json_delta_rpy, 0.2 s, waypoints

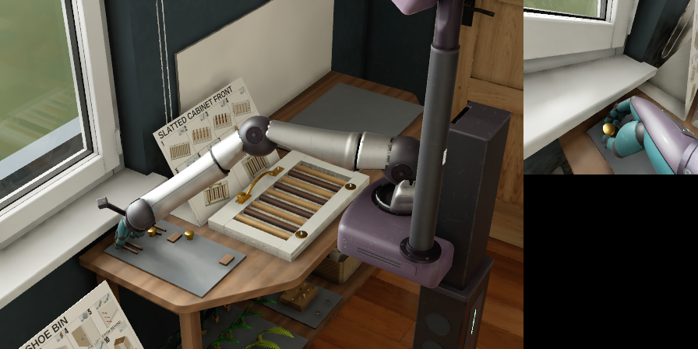R 753 266 38, 38 22 -90, 50 -87 0, 18, tips 15 33 124, 24 65 126, 6 66 125, -10 41 61, -21 40 56. Base. Camera -540 1453 1382, 47 -69 -55, -83 -56 -1

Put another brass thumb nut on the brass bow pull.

{"arm": {"position": {"x": -4.5, "y": -2.8, "z": 26.8}, "grip": 0.03, "thumb": {"thumb_x": 2.1, "thumb_y": 11.9, "thumb_z": -3.8}, "index": {"index_x": -1.4, "index_y": -8.6, "index_z": -2.7}, "middle": {"middle_x": 0.6, "middle_y": -2.8, "middle_z": -1.4}, "ring": {"ring_x": 0.0, "ring_y": 0.0, "ring_z": -2.3}, "little": {"little_x": 0.1, "little_y": 0.0, "little_z": -1.7}}, "base": {"forward": 0.0, "left": -0.1, "turn_left": 0.0}}
